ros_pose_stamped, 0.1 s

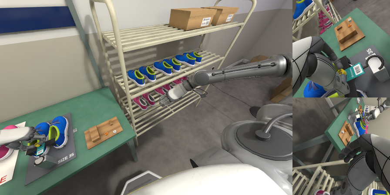R 464 -316 157, 44 8 -90, -16 99 1, 70, tips 12 8 134, 25 94 136, 6 94 136, -11 94 131. L 486 403 116, 0 0 -100, -27 96 0, 4, tips 17 -36 122, 19 -65 123, 7 -48 68, -11 -47 61. Base. Camera 128 -30 623, 65 -26 -72, -38 -93 0
right_pose: {position: {x: 0.4636, y: -0.3160, z: 0.1567}, orientation: {x: -0.076, y: 0.971, z: 0.022, w: 0.227}}
right_gripper: {position: 0.0699}
right_thumb: {thumb_x: 0.0116, thumb_y: 0.0078, thumb_z: 0.1340}
right_index: {index_x: 0.0247, index_y: 0.0937, index_z: 0.1357}
right_middle: {middle_x: 0.0063, middle_y: 0.0941, middle_z: 0.1355}
right_ring: {ring_x: -0.0110, ring_y: 0.0945, ring_z: 0.1315}
left_pose: {position: {x: 0.4860, y: 0.4026, z: 0.1155}, orientation: {x: -0.135, y: 0.991, z: 0.000, w: 0.002}}
left_gripper: {position: 0.0044}
left_thumb: {thumb_x: 0.0174, thumb_y: -0.0362, thumb_z: 0.1216}
left_index: {index_x: 0.0186, index_y: -0.0650, index_z: 0.1234}
left_middle: {middle_x: 0.0072, middle_y: -0.0485, middle_z: 0.0680}
left_ring: {ring_x: -0.0107, ring_y: -0.0466, ring_z: 0.0606}
base: {forward: 0.0000, left: 0.0000, turn_left: 0.000}

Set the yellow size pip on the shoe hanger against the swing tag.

right_pose: {position: {x: 0.4639, y: -0.3160, z: 0.1567}, orientation: {x: -0.076, y: 0.971, z: 0.022, w: 0.227}}
right_thumb: {thumb_x: 0.0117, thumb_y: 0.0079, thumb_z: 0.1341}
right_index: {index_x: 0.0246, index_y: 0.0936, index_z: 0.1357}
right_middle: {middle_x: 0.0061, middle_y: 0.0941, middle_z: 0.1355}
right_ring: {ring_x: -0.0110, ring_y: 0.0943, ring_z: 0.1315}
left_pose: {position: {x: 0.4862, y: 0.4024, z: 0.1083}, orientation: {x: -0.134, y: 0.991, z: 0.003, w: 0.004}}
left_gripper: {position: 0.0000}
left_thumb: {thumb_x: 0.0163, thumb_y: -0.0422, thumb_z: 0.1198}
left_index: {index_x: 0.0195, index_y: -0.0594, index_z: 0.1210}
left_middle: {middle_x: 0.0072, middle_y: -0.0485, middle_z: 0.0679}
left_ring: {ring_x: -0.0106, ring_y: -0.0462, ring_z: 0.0606}
base: {forward: 0.0000, left: 0.0002, turn_left: 0.000}
